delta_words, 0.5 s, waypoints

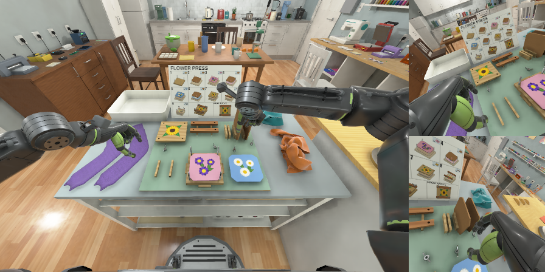R 158 377 420, -10 99 8, 68 1 73, 38, tips 15 19 125, 24 70 125, 7 73 125, -10 41 66, -21 39 60. L -247 380 314, 34 94 0, 1 0 -100, 36, tips 15 -12 124, 16 -82 125, 6 -43 74, -10 -40 66, -21 -39 60. Base. Head 0 46. Camera 1341, 0 72 70, 100 0 0

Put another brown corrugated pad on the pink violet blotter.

R right 11 up 1 away 89 cw 38 tipleft 1 close 16t501512499i500493499m500491499r500500499l500500499 L left 4 tipaway 0 open 1t500500500i500500500m500500500r500500500l500500500 B500500500 E500500
